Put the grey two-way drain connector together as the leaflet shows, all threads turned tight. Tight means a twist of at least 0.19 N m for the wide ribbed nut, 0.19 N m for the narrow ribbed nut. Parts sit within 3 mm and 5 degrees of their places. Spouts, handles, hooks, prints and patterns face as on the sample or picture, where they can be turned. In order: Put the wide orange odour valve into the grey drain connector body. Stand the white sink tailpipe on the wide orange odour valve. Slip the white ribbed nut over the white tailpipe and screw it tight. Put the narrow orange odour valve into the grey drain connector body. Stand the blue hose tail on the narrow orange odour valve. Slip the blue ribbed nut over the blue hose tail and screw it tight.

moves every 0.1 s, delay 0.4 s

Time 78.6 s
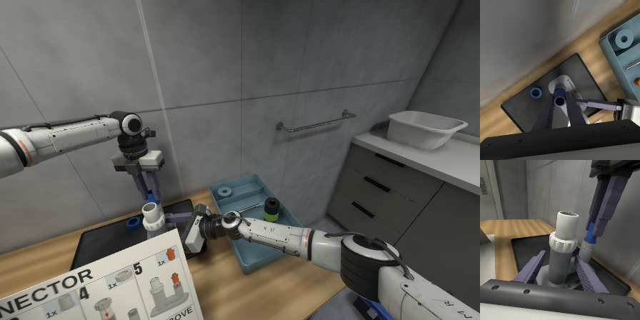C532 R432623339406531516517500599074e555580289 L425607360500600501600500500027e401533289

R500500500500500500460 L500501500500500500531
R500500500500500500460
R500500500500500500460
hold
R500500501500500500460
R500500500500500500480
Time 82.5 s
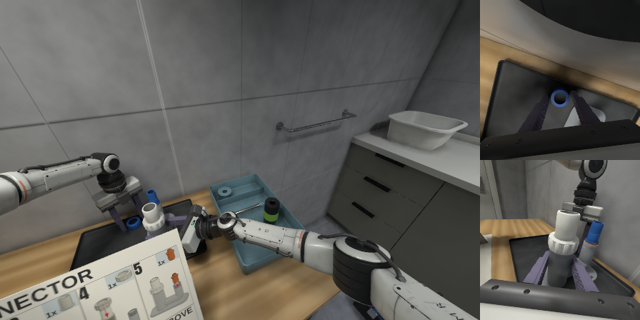C532 R431623339406531517517500598051e554580288 L401638357500600500559500581058e396548286

L500500500500500500478
hold
hold
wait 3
L500498500
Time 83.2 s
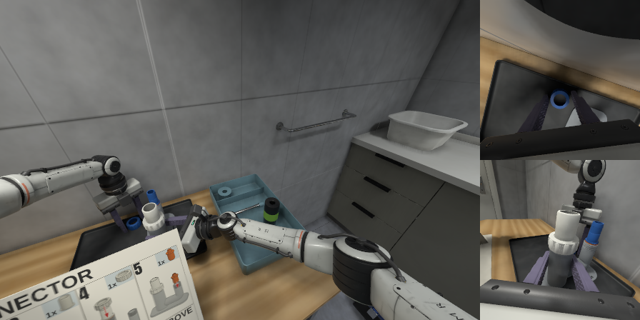C532 R431623339406531517517500598051e554580288 L401639357500600500559500581058e395548286

L500495500
L500490500e499491501
L500483500
L501476500
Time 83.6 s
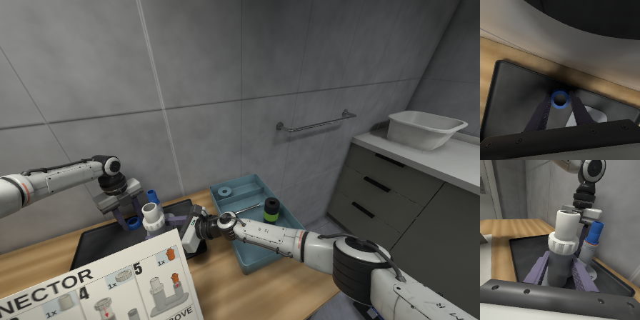C532 R431623339406531517517500598051e554580288 L401639357500600500559500581045e395548286

L502470500
L504466501499498500500
L506465501499494500500
L510465501500489500500
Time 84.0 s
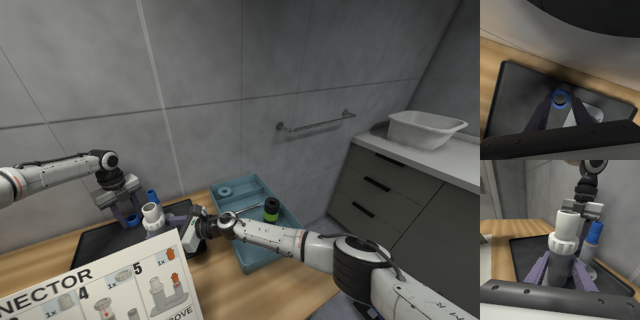C532 R431623339406531517517500598051e554580289 L401631357500600501559499581045e394543285

L511465501500485500500e502480500
L513465501500484500500
L515466502499484500500
L517467502499483500500
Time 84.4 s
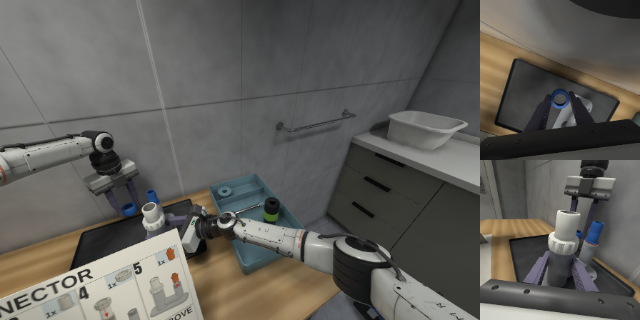C532 R431623339406531517517500598051e554580288 L404616358500600500551500586045e393536284

L518468502500483500500
L519469502500483500500
L522471503500483500500
L523480503500484500500
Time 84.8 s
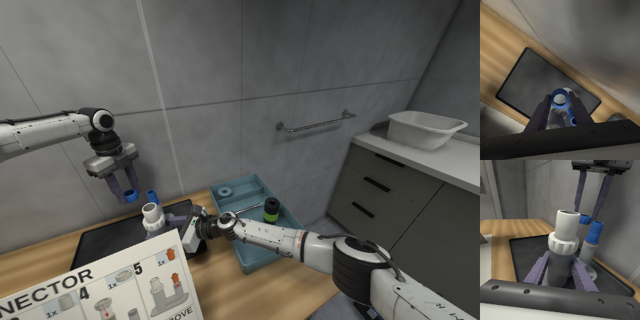C532 R431623339406531517517500598051e554580288 L410601358500600500527500596045e396528285

L524495503500484500500e513493506
L519509503500483500500
L510518502500483500500
L503519500500485499500
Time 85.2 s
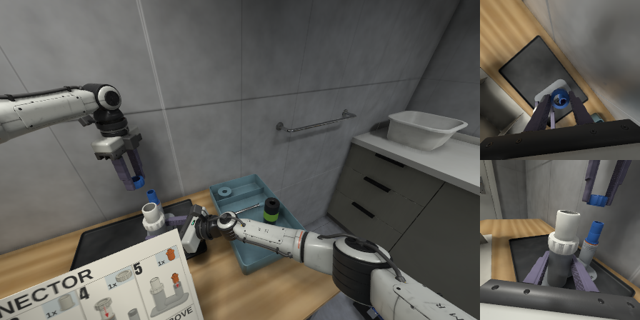C532 R430623339406531517517500598051e553580288 L420589359500600500502500600045e400523287

L500513500501488499500
L500506500501492500500
L500502500500497500500
hold
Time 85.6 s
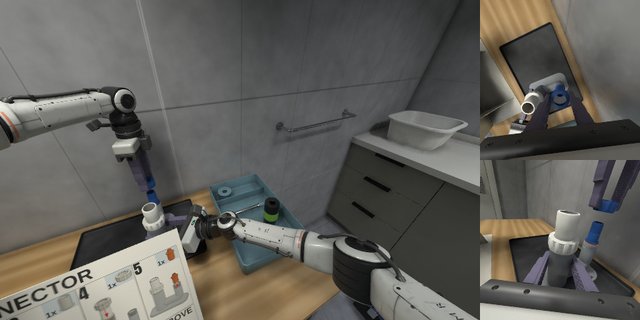C532 R431623339406531517517500598051e554580288 L425594360500600500477500597045e403524289

hold
hold
L501505500
L501510499
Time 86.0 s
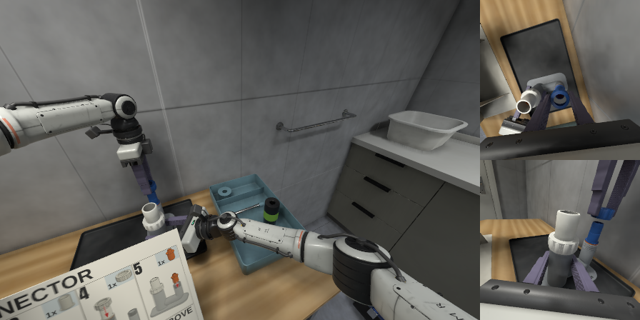C532 R431623339406531517517500598051e554580288 L425596360500600500470500595045e402525288

L500515499
L499518500
L500516500
L500513500
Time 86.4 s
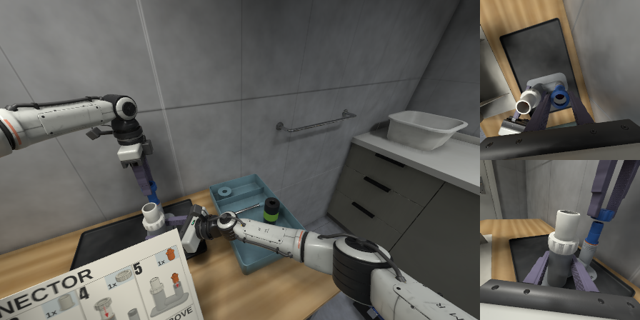C532 R431623339406531517517500598051e554580288 L425598360500600500470500595045e402526289

L500514500
L500517500e502504503
L500516500
L500511501
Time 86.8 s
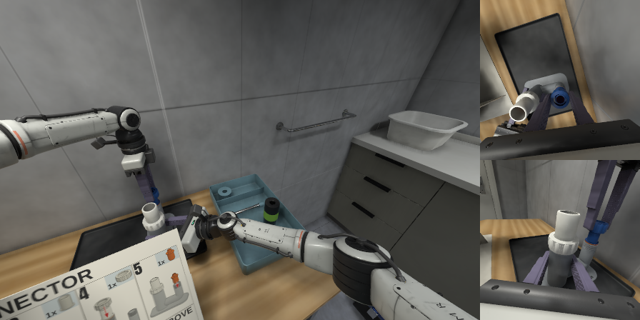C532 R431623339406531517517500598051e554580288 L425605360500600500470500595045e402529289

L500510500
L500509500
hold
L500502500
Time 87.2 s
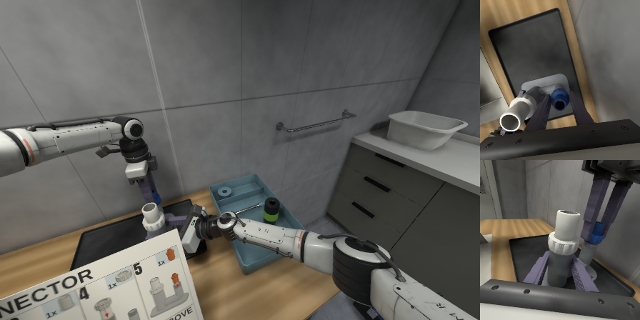C532 R431623339406531517517500598051e554580288 L425612360500600500470500595045e402531290

hold
hold
L500502500500522500500
L500502500500545500500
L500502500500553500500e500503501
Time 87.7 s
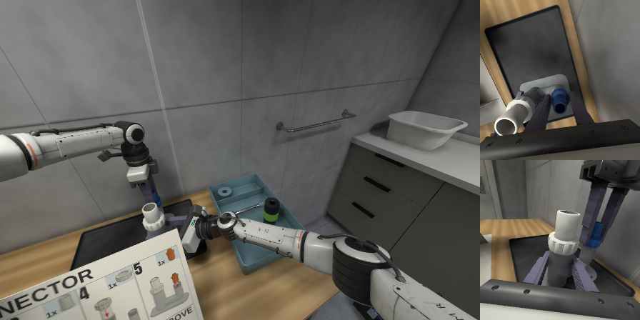C532 R431623339406531517517500598051e553580288 L425614360500600500470500595045e402533290

L500502500500554500500
L500502500500554500500
L500502500500554500500e500503501
L500502500500554500500
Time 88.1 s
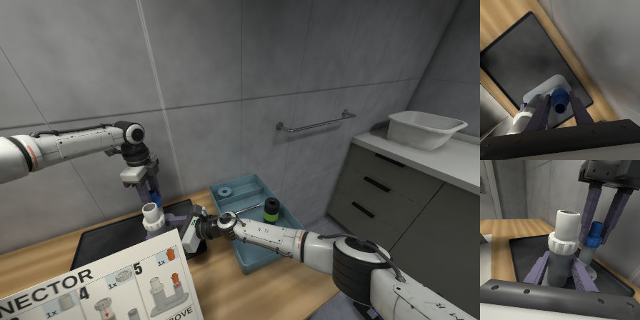C532 R431623339406531517517500598051e554580288 L425614360500600500522500597045e402533290

L500502500500554500500
L500502500500554500500e500501500
L500502500500554500500
L500502500500554500500
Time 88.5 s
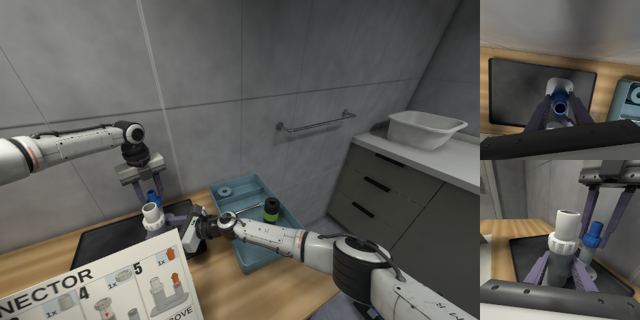C532 R431623339406531517518500598051e554580288 L425614360500600500586500550045e401535290

L500502500500553500500
L499502500500553500500e500500500
L499502500500554500500
L499502500500554500500
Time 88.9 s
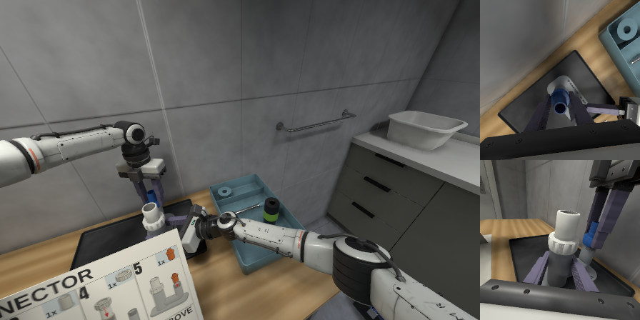C532 R431623339406531517518500598051e554580288 L425614360500600500596500471045e401536290

L499502500500554500500
L499502500500554500500e499502499
L499502500500554500500
L499502500500553500500
